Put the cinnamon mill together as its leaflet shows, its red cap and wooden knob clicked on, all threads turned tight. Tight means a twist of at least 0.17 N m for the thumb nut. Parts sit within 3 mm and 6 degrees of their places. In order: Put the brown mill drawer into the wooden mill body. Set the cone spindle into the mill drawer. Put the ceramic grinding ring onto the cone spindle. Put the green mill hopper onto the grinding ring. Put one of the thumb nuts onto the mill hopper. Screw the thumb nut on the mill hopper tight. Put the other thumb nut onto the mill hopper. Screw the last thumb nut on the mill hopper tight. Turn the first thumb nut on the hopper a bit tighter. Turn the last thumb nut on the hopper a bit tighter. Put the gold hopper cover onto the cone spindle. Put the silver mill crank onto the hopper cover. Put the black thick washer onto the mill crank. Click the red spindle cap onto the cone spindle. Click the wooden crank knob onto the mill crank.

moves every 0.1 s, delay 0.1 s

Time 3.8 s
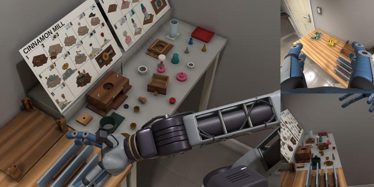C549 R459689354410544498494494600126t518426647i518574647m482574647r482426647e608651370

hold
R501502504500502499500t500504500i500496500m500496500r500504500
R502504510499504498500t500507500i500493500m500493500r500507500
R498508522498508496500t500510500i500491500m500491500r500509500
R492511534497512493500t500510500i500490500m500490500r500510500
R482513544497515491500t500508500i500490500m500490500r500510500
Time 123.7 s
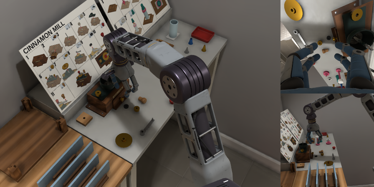C549 R486769488507600503433502575043t518469646i518528646m482528646r482471647e530675411

R527530498500485502500t500503500i500494499m500494499r500506499
R515523499500491501500t500514496i500480494m500480493r500520493
R505515500t500501500i500501500m500500501r500500501
Rt500498501i500506502m500506502r500495502
R500502501i500510503r500490503
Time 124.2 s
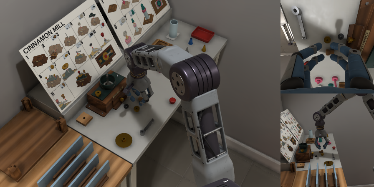C549 R498783487503600504417500556020t518479645i518516644m482516643r482484644e535674412

hold
R500500500
R500504500
R500512500
R499518500
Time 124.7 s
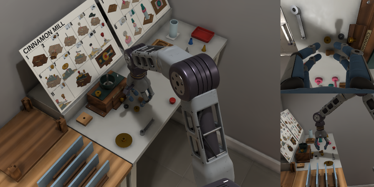C549 R498784487503600504417500556034t518475646i518525646m482525647r482475647e534674412

R499520500
R500519500
R500516500
R500511500
hold
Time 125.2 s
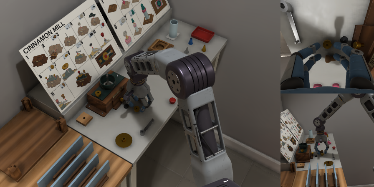C549 R498794487503600504417500556034t518475646i518525646m482525647r482474647e532677416

hold
R500500500
hold
Rt500503500i500497500m500496500r500504500
Rt500507500i500493500m500493500r500507500
Rt500510500i500490500m500490500r500510500
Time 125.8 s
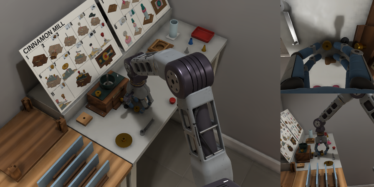C549 R498795487503600504417500556031t518476646i518524646m482524647r482476647e532677417

Rt500505500i500495500m500495500r500505500
Rt500499500i500499500m500495500r500505500
Rt500505498i500492497m500494498r500506498
Rt500511496i500485494m500487495r500513495
Rt500515494i500479492m500483492r500517492
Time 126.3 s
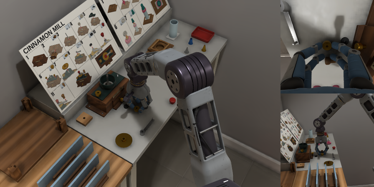C549 R498795487503600504417500556021t518481647i518518646m482513646r482487646e532677417

Ri500480492
Rt500515494i500479492m500491496r500509496
hold
hold
R500495500
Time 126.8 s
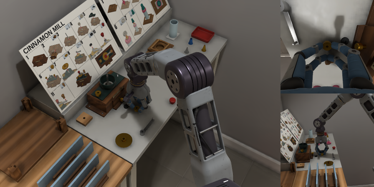C549 R498795487503600504417500556019t518483646i518518646m482506642r482494642e532677417

R500488501500499500500
R497477505500493500500
R493469510500487500500
R487467517500479500500
R483471522500473500500
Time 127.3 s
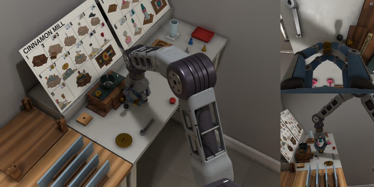C549 R496785490502600505411500545019t518483646i518518646m482506642r482494643e533676414

R482476525499469500500
R482478525499469500500
R481479527500469500500
R478479529500470500500
R474479536500476500500
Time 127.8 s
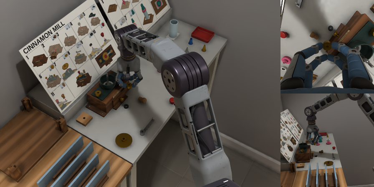C549 R487772503500600505400500493019t518483646i518518646m482506642r482494643e530680420

R470481541500484500500
R472493539501492500500
R477506530501497500500
R487514517
R495515506
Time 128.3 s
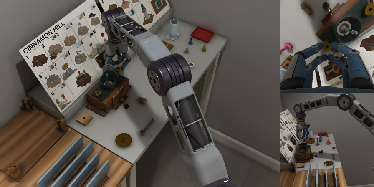C549 R474768521499600505404501472019t518483646i518518646m482506642r482494643e521695435

R500510501
hold
hold
hold
R500501500501500501500
R501503499
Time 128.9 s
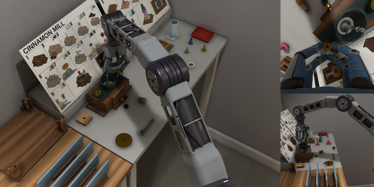C549 R473772521499600505404501473019t518483646i518518646m482506642r482494643e519698436

R501504499501500501500
R500505500
R500506500
R500506500
R500504500
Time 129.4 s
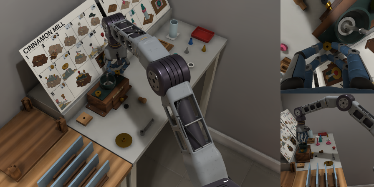C549 R473774521498600507404500473019t518483646i518518646m482506642r482494643e520697436

hold
hold
R501501501500508500500
R502501501500517500500
R504501500500527500500
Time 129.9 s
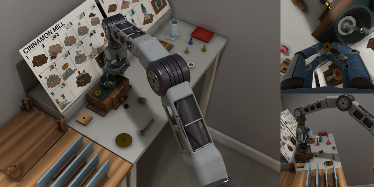C549 R474775521498600507402500479019t518483646i518518646m482506642r482494643e520697436

R505501500501536500500
R505501499501542500500
R506501499500546499500
R506501498500547499500
R505501497500548500500
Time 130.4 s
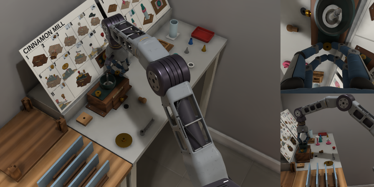C549 R476775521503600506411500546018t518483646i518517646m482506642r482494643e520697436

R505501495501548500500
R504501495501548500500t500512496i500482493m500494498r500506498
R503501494500547499500t500513495i500480492m500493497r500508497
R502501494500544499500t501514495i500479491m500491496r500509496
R502501496500529500500
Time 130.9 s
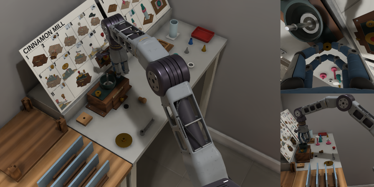C549 R478775518506600503468500595018t518483646i518518646m482506643r482494643e520697436

R501501498500512500500
hold
hold
R501500500500498500500t500510496i500484494m500494497r500506497
R501500501500497499500t500504499i500494498m500498499r500502499
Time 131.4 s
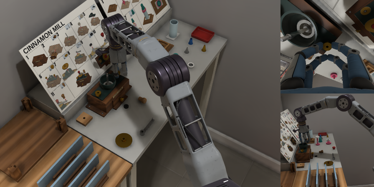C549 R479775517507600501493500600018t519483646i518518646m482506643r482494643e520697436

Rt500499500i500500501m500501500r500499500
R501500501499496501500i500501500
R501501503498481506500m500501500r500499500
R500502506496464511500t500499500m500501500r500499500
R499502508494452514500t500497500i500502500m500503500r500497500
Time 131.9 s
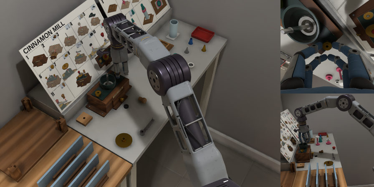C549 R479775518502600500474501597023t519481647i518520647m482508643r482492643e521697436

R497503509491447514500t500495499i500505499m500508501r500492501
R495503508491445510500t499496499m500511502r500489502
R493503507492445507500t499499500i500502500m500510503r500490503
R491501504495445503500i500499500m500507502r500493502
R490501502497445501500m500504501r500495501
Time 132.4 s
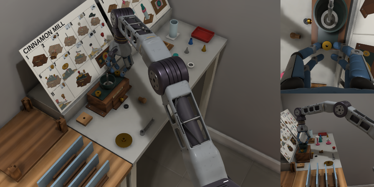C549 R476776522492598482407500536031t518477646i518524646m482519646r482481646e521708446

R489500499499446500500i500499500
R492500499500452500500m500502500
R495499499500470500500
R498500500500488500500
hold
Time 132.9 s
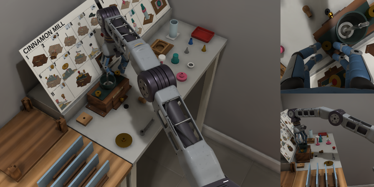C549 R473776521507598481407500464029t518477646i518523646m482522646r482478646e513722451

hold
Rt500501500i500499500m500499500r500501500
Rt500505500i500496500m500496500r500504500
R500500500500501500500
Rt500505500i500496500m500496500r500504500
Rt500501500i500499500m500499500r500501500
R501500500500504500500t500505498i500494498m500494498r500506498
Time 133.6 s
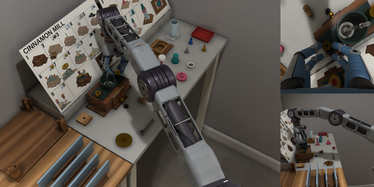C549 R473776522507598481407500463022t518481647i518519646m482519646r482481646e513722451

R504500501500520500500t500511495i500485494m500486494r500515494
R507500501500539500500t500517492i500477490m500478490r500522490
R510500500500553500500m500483492r500517492
R510500498500558500500t500517494i500477490m500489496
R510500496500560500500r500510496
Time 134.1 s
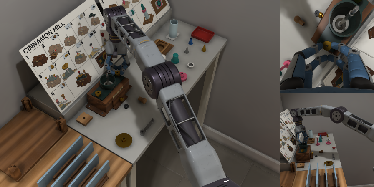C549 R475777522498598479400500509018t518483646i518517645m482506641r482494641e518716450

R509500494500561500500
R508500492500561500500
R506500490500561499500
R503500490500559499500t501515494i500479492m500492496r500509496
R501500490500553500500t501514494i500480492m500493496r500508496
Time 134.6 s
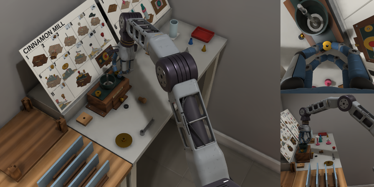C549 R479777519481598492461500592018t518483646i518517646m482505642r482494642e527697439

R500500494500533500500t501513495i500481493m500494497r500506497
R500500498500513500500t500512495i500482493m500495498r500506498
Rr500505498
R500500500i500483493m500496498
R500500501500496500500t500509497i500487496m500497499r500504499
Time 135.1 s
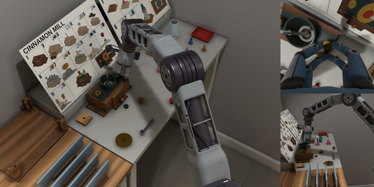C549 R479776517479598502511500599018t518483646i518518646m482506642r482494642e529689433

R499500504500478500500t500503499i500495499m500499500r500501500
R499500508500459500500t500499500i500501500m500500499r500499500
R497501510500446500500m500500499
R495501510500441500500m500501500
R493501509500440500500t500500499i500501500r500499500
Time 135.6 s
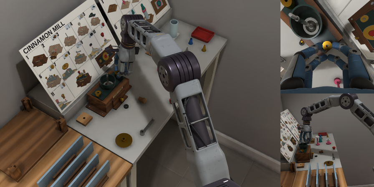C549 R479776519480598494472500596022t518481647i518519646m482507642r482493643e528696439

R492500507500440500500t500498500i500503500m500503501r500497500
R490500505500440500500t500496500m500504500r500496500
R489501503500440500500t500497500m500503500r500497500
R489501501500442500500t500499500m500507502r500493502
R490500499500447500500m500509503r500491503
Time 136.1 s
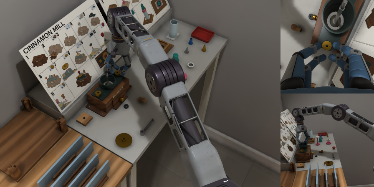C549 R475777522497598480401500512029t518477647i518522646m482511643r482489643e518716450

R494500499499467500500m500509503r500491503
R498500499499487500500m500506502r500494502
Rm500504501r500496501
hold
Rt500501500i500499500m500499500r500501500
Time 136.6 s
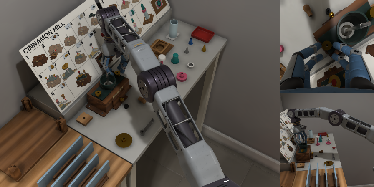C549 R473776522507598481407499462029t518478646i518522646m482521646r482479646e513723451

Rt500505500i500496500m500496500r500504500
hold
Rt500505500i500496500m500496500r500504500
R500500500501501500500t500502500i500499500m500499500r500501500
Rt500508497i500490497m500491497r500510497
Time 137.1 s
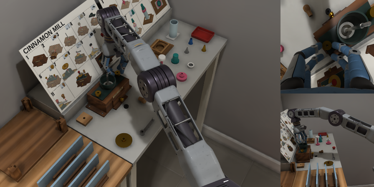C549 R473777522507598481407500462022t518481647i518520647m482517646r482483646e513723451

R501500500500504500500t500514494i500480492m500483493r500518493
R503500501500520500500t500517492i500476489m500479490r500521490
R507500501500539500500m500486493r500514493
R510499500500552500500t500518493i500477490m500488495r500511495
R510500498500558500500i500476490
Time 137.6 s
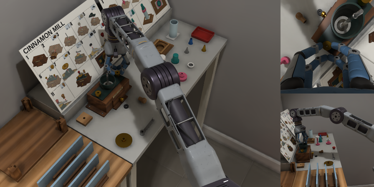C549 R475777522500598480400500499018t518483646i518517646m482506642r482495642e516719450

R510500496500561500500r500512495
R509500494500561500500
R508500492500561500500t501516494i500480492m500492496r500509496
R506500491500561500500t501514495i500482493m500494497r500506497
R504500490500559500500t501512496i500484494m500496498r500504498
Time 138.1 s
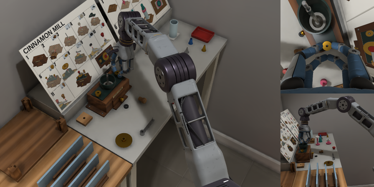C549 R478777520483598488442500581018t518483646i518517646m482506642r482494643e526700442

R502500490500553500500t500511496i500486495m500497499r500502499
R500500494500533500500t500510497i500488496m500499500r500501500
R500500498500513500500t500508497i500489496m500500501r500501500
Rt500507498i500490497m500501501r500499501
R500500500t500506498i500492498m500502501r500498501
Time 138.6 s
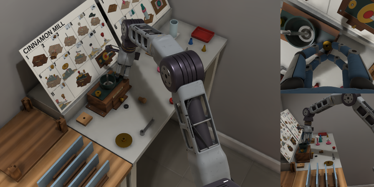C549 R479777517479598502510500599019t518483647i518518646m482507644r482493643e529689433

R500500501500496499500t500504498i500494498
R499500504500479500500t500502500i500498500m500501500r500500499
R499501508500459500500t500500499i500500499m500499500
R497501510500446500500t500499500i500500499m500500499
R495500510500441500500i500501500m500501500r500499501
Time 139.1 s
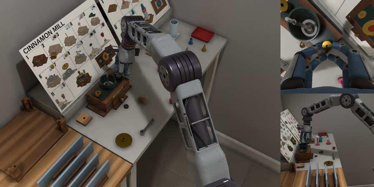C549 R479777519480598494472500596022t518481647i518519646m482508644r482492643e528693436

R493500509500440500500t500499500r500498500
R492501507500440500500t500498499i500503500m500503500r500496500
R490501505500440500500t500495499i500504500m500509501r500491501
R489500503500440500500t500497500i500503500m500511502r500490503
R489500500500442500500t500499500i500501500m500510502r500491502
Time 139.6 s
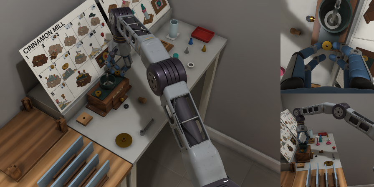C549 R476777522495598480403500522030t518477646i518523646m482514644r482486644e520712448

R490500498499447500500i500499500m500506502r500494502
R494500499499467500500t500501500r500496501
R498501500500487500500m500502501
hold
hold
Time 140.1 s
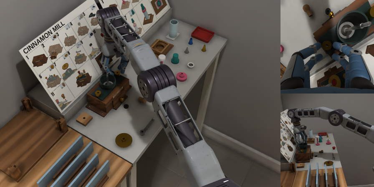C549 R473777522507598481407500462029t518477646i518522646m482522647r482478646e513722451

Rt500501500i500499500m500498500r500501500
Rt500505500i500495500m500495500r500505500
Rm500495500
Rt500505500i500495500m500496500r500505500
R500500500500501500500t500503499i500495498m500495498r500504498
R501500500500504500500t500509496i500486494m500487494r500512495
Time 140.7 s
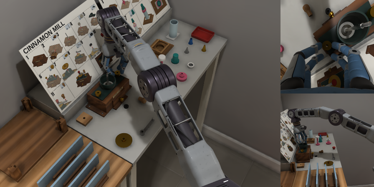C549 R473777522507598481407500462022t518481647i518519647m482517647r482483646e513722451

R504500501500520500500t500515493i500478490m500479490r500520491
R507500502500539500500t500516493i500478490m500482491r500518492
R510500500500553500500t500517493i500477490m500487494r500513494
R510499498500558500500m500488495r500512495
R510499496500560500500
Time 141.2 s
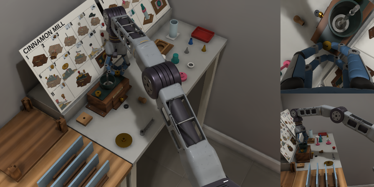C549 R474777522500598480400500499018t518482646i518517645m482505641r482494642e518716450

R509500494500561500500
R508499492500561500500
R506499491500561500500
R504500490500559500500
R502500490500553500500
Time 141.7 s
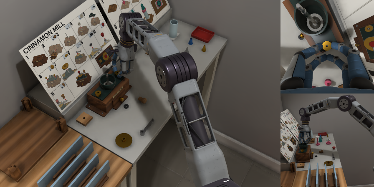C549 R479777519481598492461500592018t518483646i518517646m482505642r482494642e527697439

R500499494500533500500
R500499498500513500500
R500500500
Rt501515494i500478491m500490495r500510495
R500500501500496500500t501511496i500483494m500492497r500508497
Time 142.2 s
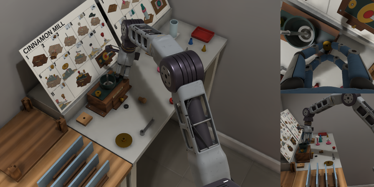C549 R479777517479598502510500599018t518483646i518517646m482505642r482494642e529689433

R500500504500479500500t500504499i500494498m500497499r500503499
R499500508500459500500t499500500i500501500m500500499r500500499
R497500510500446500500t499500500m500501500r500500499
R495500510500441500500t500500499i500501500r500499500
R493501508500440500500t500500499m500501500r500499500
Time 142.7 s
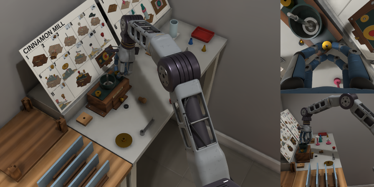C549 R479777519480598495472500596021t518481647i518519646m482506642r482493643e527696439

R491501507500440500500t500498499i500502500m500503500r500497500
R490500505500440500500t500497500i500503500
R490500503500440500500t500497500
R489500500499442500500i500501500m500506502r500494502
R490501499499447500500t500500501m500510503r500491503
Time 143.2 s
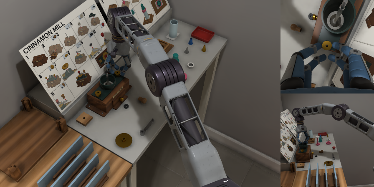C549 R476777522495598480403499522027t518478646i518521646m482509643r482490643e518715449

R494501499500466500500m500510503r500491503
Rm500508502r500493502
hold
Rm500503501r500497501
Rt501502500i500499501m500499501r500501501
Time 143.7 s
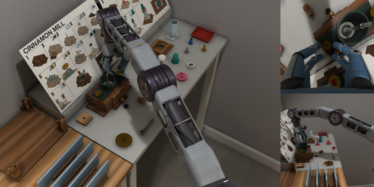C549 R473777522507598481407500462028t518478647i518522646m482521646r482479646e513722451

Rt501506499i500496500m500496500r500504500
Rt500506500i500495500m500495500r500505500
Rt500502499i500497499m500498499r500503499
R500500500500501500500t500506498i500490497m500491497r500509497
Rt500513494i500481492m500483492r500517492
R501500500500504500500t500517492i500477489m500479490r500521490
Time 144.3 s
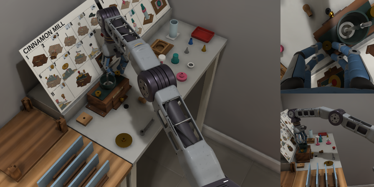C549 R473777522507598481407500463021t519481647i518519646m482516646r482484646e513722451

R504500501500520500500t500516493i500478490m500485493r500515493
R507500502500539500500t500517493i500477490r500512495
R510500500500552500500
R510499498500558500500m500489495
R510499496500561500500
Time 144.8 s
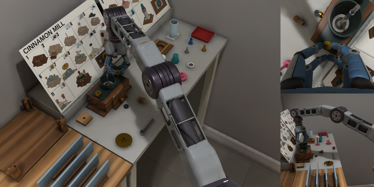C549 R475777522498598480400500509018t518483646i518517646m482506641r482495642e518716450

R509500494500561500500
R508500492500561500500
R506500491500560500500
R504500490500558500500
R502500490500553500500
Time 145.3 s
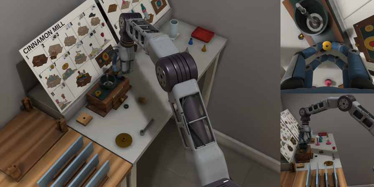C549 R479777519481598492461500592018t518483646i518517646m482506642r482495642e527697439

R500499494500534500500
hold
R500500500500502500500
hold
hold
